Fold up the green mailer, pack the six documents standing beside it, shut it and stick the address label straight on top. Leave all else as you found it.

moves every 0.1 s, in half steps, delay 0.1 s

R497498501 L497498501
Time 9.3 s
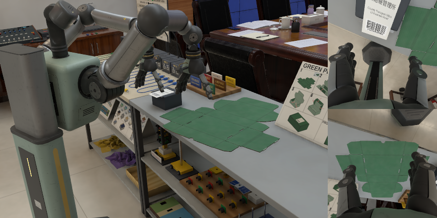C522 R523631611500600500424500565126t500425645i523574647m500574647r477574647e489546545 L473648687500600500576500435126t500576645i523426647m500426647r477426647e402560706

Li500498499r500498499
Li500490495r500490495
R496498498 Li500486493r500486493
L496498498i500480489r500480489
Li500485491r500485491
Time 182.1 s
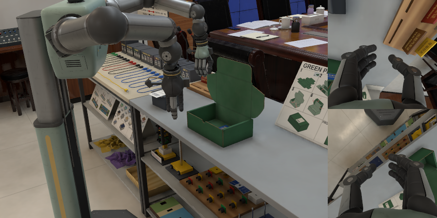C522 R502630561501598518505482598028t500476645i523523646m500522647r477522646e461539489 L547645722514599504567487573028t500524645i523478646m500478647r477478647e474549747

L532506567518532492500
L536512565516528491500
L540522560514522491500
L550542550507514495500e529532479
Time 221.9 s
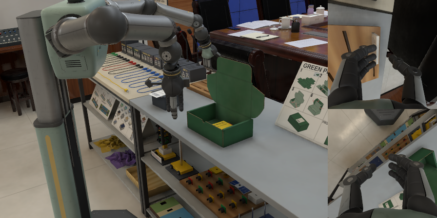C522 R502630561501598518505482598028t500476645i523523646m500522647r477522646e461539489 L564657780535591520579460546028t500524645i523478646m500478646r477478647e472560749

Le506496494
hold
hold
L497524496500498500500t500497500i500503500m500502500r500503500
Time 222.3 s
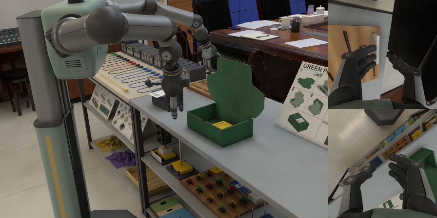C522 R502630561501598518505482598028t500476645i523523646m500522647r477522646e461539489 L564657780535591520579459546028t500524645i523478646m500478646r477478647e472559749

L497546496500496500500t500495500i500505500m500504500r500505500
L497544496r500505500
L499528497t500495500i500505500m500504500r500505500
L498516499t500495500i500505500m500504500r500505500
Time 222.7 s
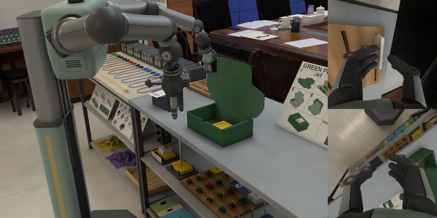C522 R502630561501598518505482598028t500476645i523523646m500522647r477522646e461539489 L564666780534592521578460548021t500520645i523482646m500481646r477482647e475564747

L496510498t500495500i500505500r500505500
L496506498t500495500i500505500m500504500r500505500
L496504498t500495500i500505500m500504500r500505500
Lt500495500i500505500m500504500r500505500
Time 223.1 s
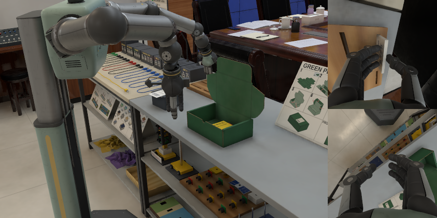C522 R502630561501598518505482598028t500476645i523523646m500522647r477522646e461539489 L564668780535591521578460548011t500515645i523488647m500486646r477488647e475566746

L496498498t500501500i500499500m500504501r500500499
Li500499500m500504501r500499500
Lm500505500
L496498498t500496499i500502500m500501500r500501500
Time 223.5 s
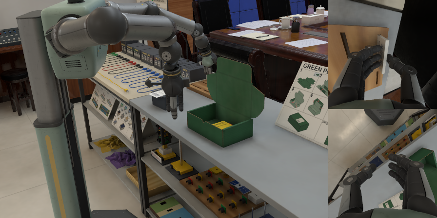C522 R502630561501598518505482598028t500476645i523523646m500522647r477522646e461539489 L564668780535591521578460548008t500516645i523488647m500490647r477488647e475566746

L496496498t500491497i500504499m500501499r500504499
L495492497t500488496i500505498m500503498r500505498
L493488496t500489496i500505498m500505497r500505498
L493484496i500506498m500506497
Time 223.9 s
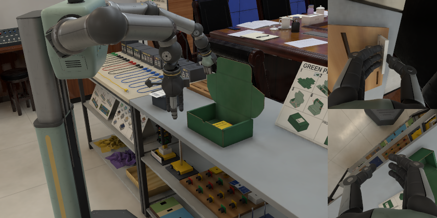C522 R502630561501598518505482598028t500476645i523523646m500522647r477522646e461539489 L563668779534591521578460548006t500513645i523489647m500489647r477489646e474565747

L492476494r500505498
L489462492
L485446490m500505498
L480434487
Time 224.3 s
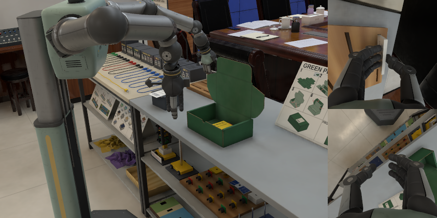C522 R502630561501598518505482598028t500476645i523523646m500522647r477522646e461539489 L561662778535591521578459548004t500512644i523490647m500490646r477490646e470561750

L475430487
L481454492
L493484496
hold
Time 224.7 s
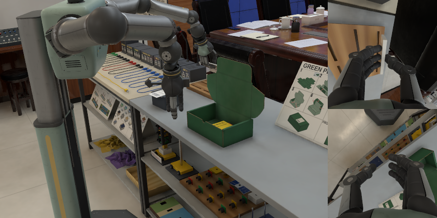C522 R502630561501598518505482598028t500476645i523523646m500522647r477522646e461539489 L558651776535591521578459547004t500512644i523490647m500490646r477490646e464557754

hold
L468474479500498500500
L439450458497496501500e444482529
L437452439492490502500e457482520
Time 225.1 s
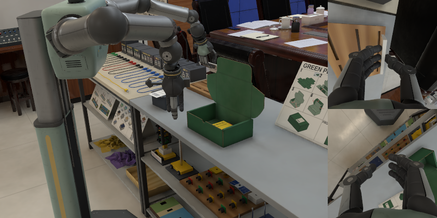C522 R503630561501598517505482598028t500476645i523523646m500522647r477522646e461539489 L554648773534592521578460548004t500512644i523490647m500490646r477490646e457555757

L450470423487482507500
L461486411484476509500
L469494406481472510500
L470496404478470511500
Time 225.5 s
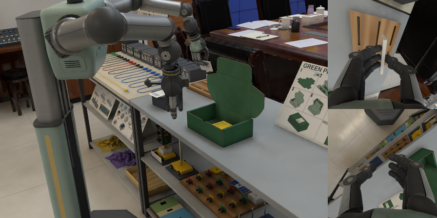C522 R502630561501598518505482598028t500476645i523523646m500522647r477522646e461539490 L543643754527595515570470565004t500512644i523490647m500490646r477490646e456553758

L467494405478470511500
L464494406478472511500e522492489
L464494406479472509500e523488487
L467494405481472510500
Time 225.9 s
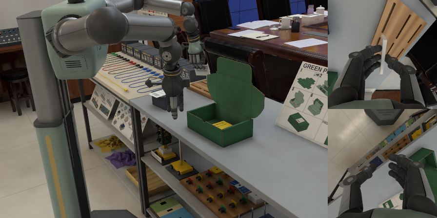C522 R502630561501598517505482598028t500476645i523523646m500522647r477522646e461539489 L537642733518598505555486583004t500512644i523490647m500490646r477490646e459552756

L468496408480472512500
L469496406478472511500t500493497i500506497
L466496407478470511500
L467494410479470509500
